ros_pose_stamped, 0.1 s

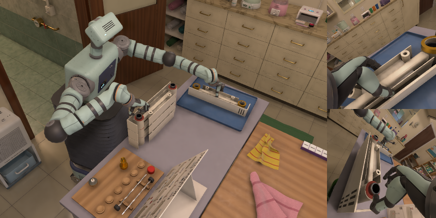R 419 -209 1051, 0 0 -100, 71 70 0, 31, tips 13 9 91, 13 70 92, 5 37 62. L 734 280 891, 23 -14 -96, -17 -98 10, 57, tips 13 -3 105, 17 -72 105, 4 -73 105. Base. Camera 821 -1034 1968, -23 68 -69, 93 36 4
right_pose: {position: {x: 0.4186, y: -0.2086, z: 1.0507}, orientation: {x: 0.385, y: 0.923, z: 0.001, w: 0.001}}
right_gripper: {position: 0.0312}
right_thumb: {thumb_x: 0.0131, thumb_y: 0.0092, thumb_z: 0.0910}
right_index: {index_x: 0.0126, index_y: 0.0695, index_z: 0.0918}
right_middle: {middle_x: 0.0053, middle_y: 0.0366, middle_z: 0.0623}
left_pose: {position: {x: 0.7336, y: 0.2797, z: 0.8909}, orientation: {x: 0.987, y: -0.078, z: 0.123, w: 0.060}}
left_gripper: {position: 0.0568}
left_thumb: {thumb_x: 0.0127, thumb_y: -0.0030, thumb_z: 0.1046}
left_index: {index_x: 0.0169, index_y: -0.0721, index_z: 0.1055}
left_middle: {middle_x: 0.0037, middle_y: -0.0728, middle_z: 0.1052}
base: {forward: 0.0000, left: 0.0000, turn_left: 0.000}

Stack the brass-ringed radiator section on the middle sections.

right_pose: {position: {x: 0.4180, y: -0.2084, z: 1.0512}, orientation: {x: 0.385, y: 0.923, z: 0.002, w: 0.002}}
right_gripper: {position: 0.0318}
right_thumb: {thumb_x: 0.0133, thumb_y: 0.0091, thumb_z: 0.0909}
right_index: {index_x: 0.0123, index_y: 0.0697, index_z: 0.0918}
right_middle: {middle_x: 0.0053, middle_y: 0.0365, middle_z: 0.0619}
left_pose: {position: {x: 0.7337, y: 0.2799, z: 0.9137}, orientation: {x: 0.987, y: -0.078, z: 0.125, w: 0.062}}
left_gripper: {position: 0.0420}
left_thumb: {thumb_x: 0.0167, thumb_y: -0.0485, thumb_z: 0.0926}
left_index: {index_x: 0.0166, index_y: -0.0420, index_z: 0.0986}
left_middle: {middle_x: 0.0043, middle_y: -0.0548, middle_z: 0.1012}
base: {forward: 0.0001, left: 0.0001, turn_left: 0.000}
